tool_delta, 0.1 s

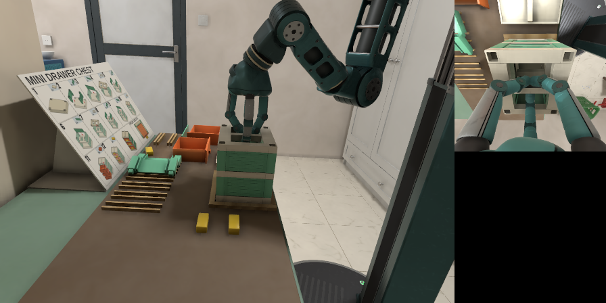R 51 193 579, -1 100 -3, 85 -1 -52, 9, tips 0 -8 152, 6 4 151, -20 11 151. Base. Camera 345, 2 38 93, 100 -5 0

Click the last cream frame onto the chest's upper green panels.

R500500501500500500512t500496500i506503501m493503499 B500500500
